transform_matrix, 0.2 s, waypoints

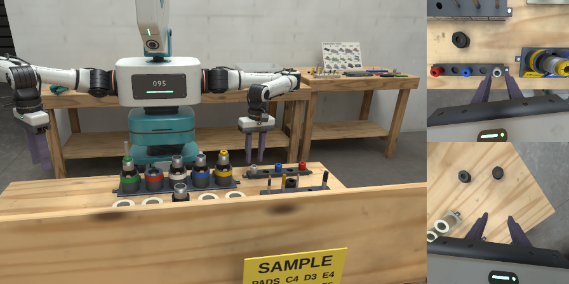R 432 -358 176, 0 0 -100, -75 -66 0, 58. L 287 349 79, 0 0 -100, 17 -99 0, 38. Base. Camera 1347 31 611, -91 14 -39, 14 99 1
right matrix: 0.665 -0.747 0.003 0.432 -0.747 -0.665 -0.003 -0.358 0.004 -0.001 -1.000 0.176; gripper: 0.058
left matrix: 0.986 0.166 -0.001 0.287 0.166 -0.986 -0.003 0.349 -0.001 0.002 -1.000 0.079; gripper: 0.038
base: 0.000 0.000 0.000

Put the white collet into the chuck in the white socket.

right matrix: 0.665 -0.747 0.003 0.432 -0.747 -0.665 -0.003 -0.358 0.005 0.000 -1.000 0.176
left matrix: 0.984 0.177 -0.004 0.287 0.177 -0.984 0.004 0.351 -0.003 -0.005 -1.000 0.076
